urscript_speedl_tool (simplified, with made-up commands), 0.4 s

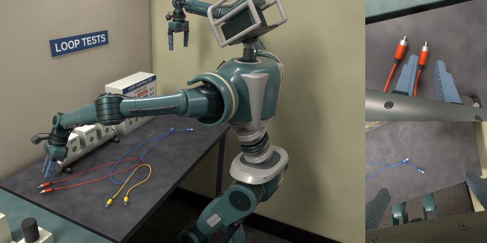R -16 302 1580, 0 100 0, 60 0 80, 110. L -501 667 977, -35 91 -24, -58 0 82, 25. Base. Camera 1524, 1 42 91, 100 -2 0

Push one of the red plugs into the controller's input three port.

right: speedl(in_tool([0.000, 0.000, 0.000, 0.00, 0.00, 0.00]), a=5)
right: rq_move(0)
left: speedl(in_tool([-0.022, -0.006, 0.079, 0.02, 0.00, -0.01]), a=5)
left: rq_move(206)
set_base([0.000, 0.000, 0.000])
